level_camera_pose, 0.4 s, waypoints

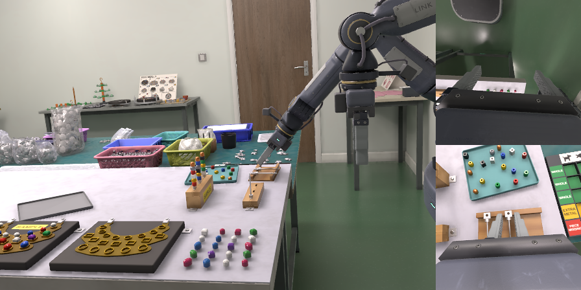R 119 391 1538, -61 77 18, 27 0 96, 23. L 258 218 873, 0 100 0, -24 0 -97, 110. Base. Camera 1297, -2 21 98, 100 8 0
R530598634439577518527500596023 L564554468500600500476500403110 B500500500

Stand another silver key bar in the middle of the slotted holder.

R529605634438577517526500596023
